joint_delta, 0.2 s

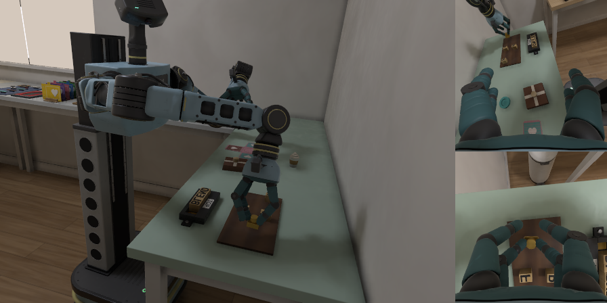R joints 101 37 -109 66 -98 94 28, 588 -359 71, 0 -40 -91, -100 2 -1, 24, tips 19 -20 131, 19 20 131, -19 14 132, -19 -14 133. L joints 35 36 -9 129 -86 91 -126, 396 82 208, 12 -82 -56, -97 3 -26, 112, tips 19 66 131, 19 -66 131, -19 -66 131, -19 66 131. Torso joints 578. Camera 680 -917 428, -27 90 -35, 95 31 8

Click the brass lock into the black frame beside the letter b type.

R541592499685497538568501t500500500i500500500m500485494r500513495 L500500500500499500500500
